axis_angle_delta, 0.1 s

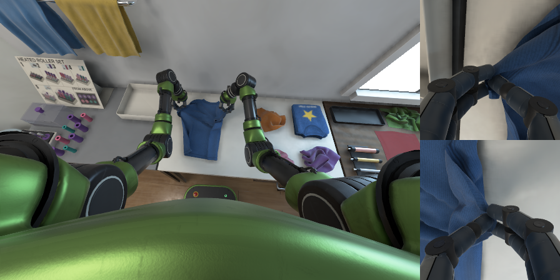R 621 -70 878, 0 0 -100, 4 -100 0, 0, tips 0 -5 147, 12 5 148, -12 6 147. L 642 235 856, 0 26 -97, 2 -97 -26, 0, tips 0 7 146, 12 -3 147, -12 -4 148. Base. Head 3 66. Camera 95 3 1600, 40 2 -91, 5 -100 0

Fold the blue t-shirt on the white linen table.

right position: 0.4 -3.4 -0.2; rotation: -0.99 0.12 0.13 0.3; thumb: 0.0 2.9 -1.8; index: 0.0 -2.3 -1.3; middle: 0.0 -2.2 -1.1
left position: 0.2 0.8 -0.7; rotation: 0.92 0.08 -0.38 2.7; thumb: 0.0 -2.7 -1.6; index: 0.0 2.0 -1.2; middle: 0.0 2.3 -1.3
